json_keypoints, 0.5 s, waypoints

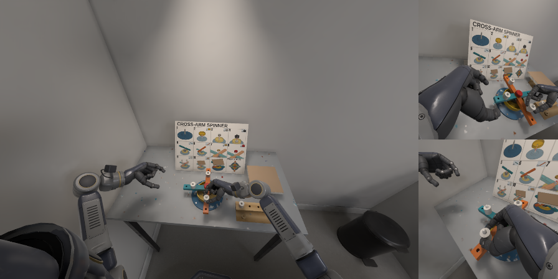R 416 73 101, -42 61 -67, 82 57 0, 9, tips 16 30 124, 16 64 125, 6 45 63, -10 43 55, -22 42 50. L 425 282 193, 8 -80 -59, -100 -10 0, 41, tips 15 -8 125, 15 -85 126, 6 -43 74, -10 -41 66, -21 -39 60. Base. Camera 116 15 710, 75 12 -65, 16 -99 0
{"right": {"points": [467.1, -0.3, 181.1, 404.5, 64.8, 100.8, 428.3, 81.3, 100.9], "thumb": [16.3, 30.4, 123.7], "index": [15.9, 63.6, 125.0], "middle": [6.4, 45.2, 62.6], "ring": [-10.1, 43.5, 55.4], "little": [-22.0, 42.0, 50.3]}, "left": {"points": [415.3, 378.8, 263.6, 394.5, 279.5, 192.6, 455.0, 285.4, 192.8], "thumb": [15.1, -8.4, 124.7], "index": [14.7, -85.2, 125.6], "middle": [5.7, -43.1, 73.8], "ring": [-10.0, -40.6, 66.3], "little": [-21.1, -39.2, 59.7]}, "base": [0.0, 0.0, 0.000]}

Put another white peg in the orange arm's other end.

{"right": {"points": [466.2, 0.0, 173.0, 407.4, 67.7, 92.8, 423.8, 79.1, 92.8], "thumb": [19.4, 59.0, 112.1], "index": [20.6, 34.6, 112.0], "middle": [6.4, 45.3, 62.7], "ring": [-10.3, 43.7, 55.2], "little": [-21.6, 42.0, 50.3]}, "left": {"points": [415.2, 378.1, 263.8, 394.1, 278.8, 192.8, 455.2, 284.7, 193.0], "thumb": [15.0, -8.5, 124.7], "index": [14.7, -85.4, 125.6], "ring": [-10.1, -40.3, 65.9], "little": [-20.8, -39.2, 59.8]}, "base": [0.2, 0.1, 0.000]}
